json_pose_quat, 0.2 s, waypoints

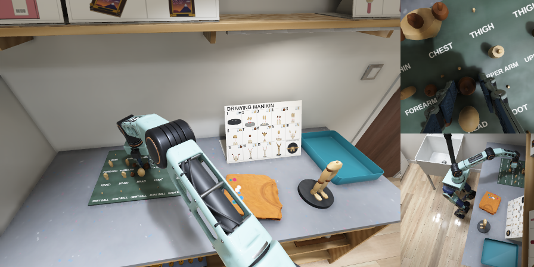R 583 440 815, 17 0 -99, 0 -100 0, 42. Base. Head 3 39. Camera 6 139 1492, 78 4 -63, 5 -100 0
{"arm": {"position": [0.583, 0.440, 0.815], "rotation": [0.001, -0.996, 0.001, -0.085], "gripper": 0.042}, "base": [0.000, 0.000, 0.000], "head": [0.050, 0.680]}

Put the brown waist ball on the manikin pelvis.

{"arm": {"gripper": 0.002}, "head": [0.052, 0.680]}
